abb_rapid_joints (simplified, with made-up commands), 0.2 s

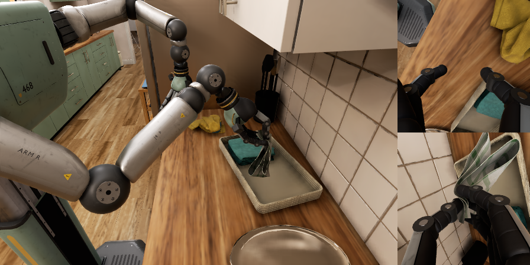R joints 43 1 -45 87 23 -90 -150, 713 -11 1156, 64 -7 -76, -75 13 -64, 1, tips 0 -9 146, 23 -1 145, 0 10 149, -23 3 147. L joints 109 59 -120 114 -74 4 -4, 465 334 1100, -1 0 -100, 83 55 -1, 48, tips 0 34 145, 23 -101 130, 0 -32 147, -23 -101 131. Torso joints 922. Base. Camera 524 -529 1524, 0 84 -55, 100 -3 -4
T_ROB_R: MoveAbsJ [42.6,1.4,-45.2,86.7,22.9,-90.0,-150.4], v10, fine, tool0;
T_ROB_R: g_MoveTo 1.1;
T_ROB_R: Set_thumb [0.0,-9.1,146.1];
T_ROB_R: Set_index [23.0,-0.7,145.4];
T_ROB_R: Set_middle [0.0,9.8,149.0];
T_ROB_R: Set_ring [-23.0,2.6,146.8];
T_ROB_L: MoveAbsJ [109.1,59.1,-120.0,113.5,-74.2,3.9,-4.0], v10, fine, tool0;
T_ROB_L: g_MoveTo 48.4;
T_ROB_L: Set_thumb [0.0,34.0,145.5];
T_ROB_L: Set_index [23.0,-101.3,130.4];
T_ROB_L: Set_middle [0.0,-32.1,146.8];
T_ROB_L: Set_ring [-23.0,-100.5,131.1];
Set_torso [922.2];
Set_base [0.0,0.0,0.0];

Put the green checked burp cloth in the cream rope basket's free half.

T_ROB_R: MoveAbsJ [45.7,-1.4,-43.9,78.4,21.5,-86.3,-149.4], v200, fine, tool0;
T_ROB_R: g_MoveTo 0.1;
T_ROB_R: Set_thumb [0.0,-0.5,142.4];
T_ROB_R: Set_index [23.0,-0.8,145.3];
T_ROB_R: Set_middle [0.0,0.6,145.9];
T_ROB_R: Set_ring [-23.0,-0.4,145.6];
T_ROB_L: g_MoveTo 48.0;
T_ROB_L: Set_thumb [0.0,34.4,145.7];
T_ROB_L: Set_index [23.0,-102.5,129.5];
T_ROB_L: Set_middle [0.0,-32.0,146.9];
T_ROB_L: Set_ring [-23.0,-103.3,128.2];
